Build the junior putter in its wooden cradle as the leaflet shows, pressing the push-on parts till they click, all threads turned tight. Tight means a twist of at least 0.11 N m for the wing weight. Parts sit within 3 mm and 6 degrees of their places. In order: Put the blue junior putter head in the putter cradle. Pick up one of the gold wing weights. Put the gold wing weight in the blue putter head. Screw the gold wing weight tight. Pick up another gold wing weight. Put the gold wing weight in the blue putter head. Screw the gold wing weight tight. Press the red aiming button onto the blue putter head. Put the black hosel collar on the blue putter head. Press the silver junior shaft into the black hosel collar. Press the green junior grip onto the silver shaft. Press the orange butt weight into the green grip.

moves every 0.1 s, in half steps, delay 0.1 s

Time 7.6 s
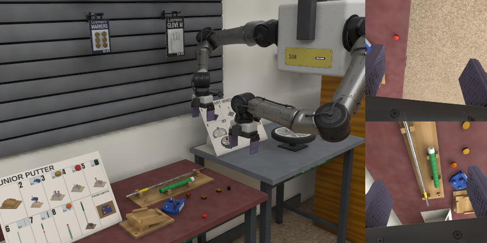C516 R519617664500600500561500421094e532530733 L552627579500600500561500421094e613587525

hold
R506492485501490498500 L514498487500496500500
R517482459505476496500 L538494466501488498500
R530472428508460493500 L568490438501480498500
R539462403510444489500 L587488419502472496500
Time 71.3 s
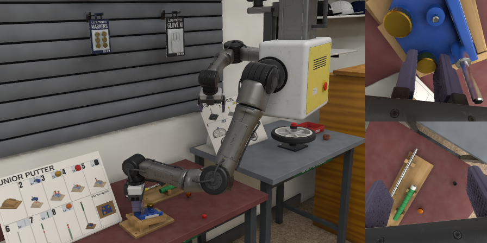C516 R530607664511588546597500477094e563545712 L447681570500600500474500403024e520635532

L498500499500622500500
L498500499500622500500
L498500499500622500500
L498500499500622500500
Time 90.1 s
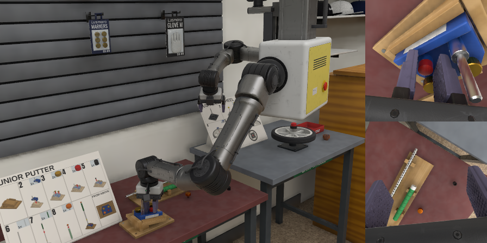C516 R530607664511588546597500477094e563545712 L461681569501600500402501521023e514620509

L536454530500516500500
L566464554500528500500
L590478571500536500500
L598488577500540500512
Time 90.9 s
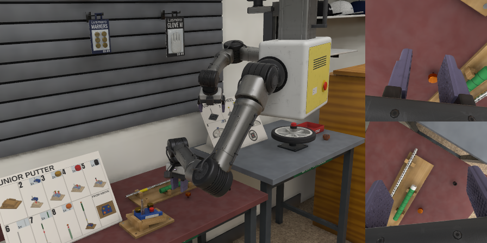C516 R530607664511588546597500477094e563545712 L494672596500600500423500564035e517627517

L600508581501542498500e514538561
L598510580500540500500e517536567
L599516578500540500500e520536571
L599518578500540500500
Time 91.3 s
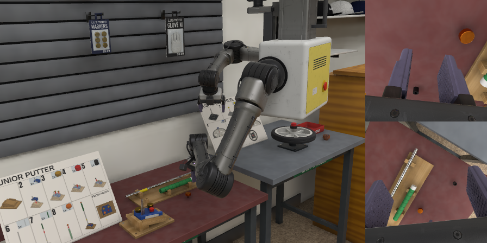C516 R530607664511588546597500477094e563545712 L515674613500600500446500584035e520635531

L598522577500540500500
L598526577501540498500
L594534575501540498500
L586540569500536500500
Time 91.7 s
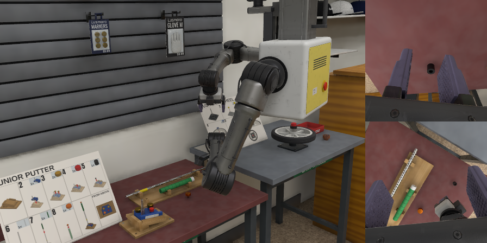C516 R530607664511588546597500477094e563545712 L536680629500600500473500596035e525641548

L564544551500526500500
L540542532501516498500
L516526513500508500500
L504508502
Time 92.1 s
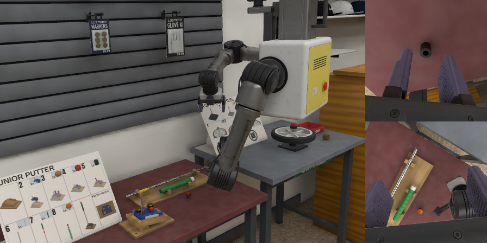C516 R530607664511588546597500477094e563545712 L545688637500600499487501599035e529643557

hold
hold
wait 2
L498518499
L499534497
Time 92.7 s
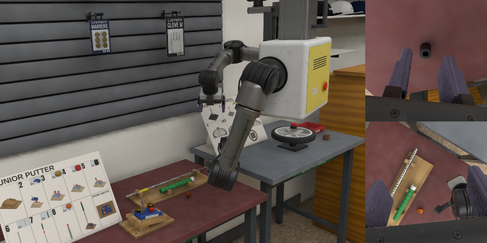C516 R530607664511588546597500477094e563545712 L545688637500600500487500599035e529643557

L501540498
L500534500503500499465e513504497
L500520500
L501508498500500500500
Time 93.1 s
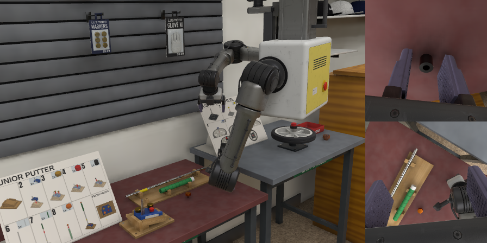C516 R530607664511588546597500477094e563545712 L545696637500600500487500599035e531643556

hold
hold
hold
hold
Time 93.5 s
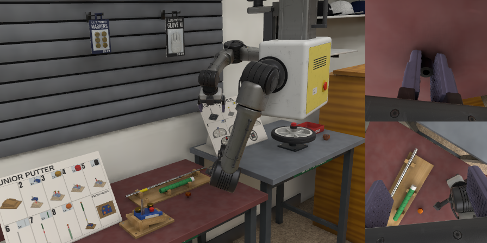C516 R530607664511588546597500477094e563545712 L545697636500600500487500599015e531643556

hold
L498494499
L496470498
L490444493500498500500
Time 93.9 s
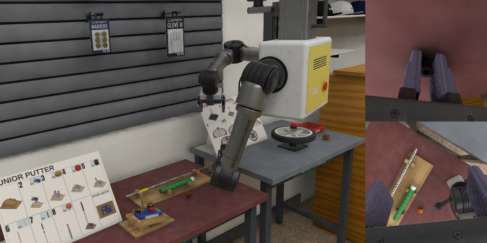C516 R530607664511588546597500477094e563545712 L545694636500600500487500599015e530643556

L471420478500496500500
L449408460500492500500
L428414443500490500500
L417428435498488499500
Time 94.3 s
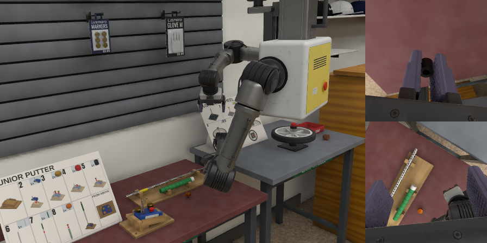C516 R530607664511588546597500477094e563545712 L536676629500600501482499598015e523640548

L410440429498486499500e457468431
L406448425500484500500
L405458422500484500500
L402464420497486501500
